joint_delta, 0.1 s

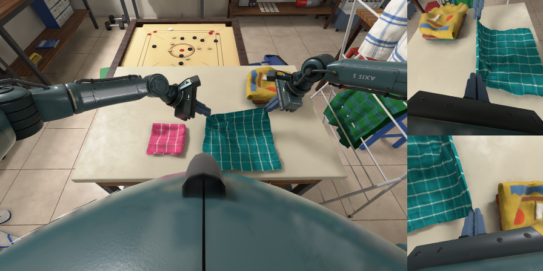R joints 83 45 -108 79 -83 47 -63, 564 -234 865, 22 28 -93, 97 2 24, 2. L joints 69 25 -95 74 109 -32 109, 546 -11 862, 17 -70 -69, -95 5 -29, 2. Torso joints 436. Base. Head 0 55. Camera 101 0 1353, 57 0 -82, 0 -100 0

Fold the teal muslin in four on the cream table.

R468459515417525495451498 L487461515417511472460498 B500500500
